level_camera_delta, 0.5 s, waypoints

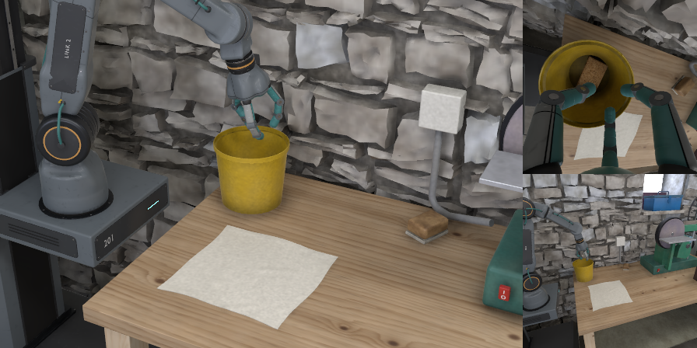R 1 783 1662, 26 96 12, 73 -12 -67, 41, tips 0 -32 147, 23 13 147, -23 14 147. Camera 969, 0 48 88, 100 0 0

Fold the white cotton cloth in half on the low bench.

R437466401499501501484t500505500i500500500m500500500
